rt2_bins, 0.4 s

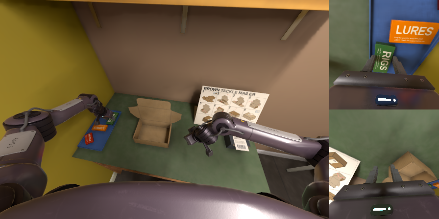R 408 -132 152, 36 15 -92, -54 84 -8, 36. L 587 447 34, 21 1 -98, 6 100 2, 50. Base. Head 2 52. Camera 131 4 759, 61 2 -79, 4 -100 0

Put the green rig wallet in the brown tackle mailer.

0 128 127 128 128 128 128 171 127 128 123 128 128 128 107 128 128 128 128 128
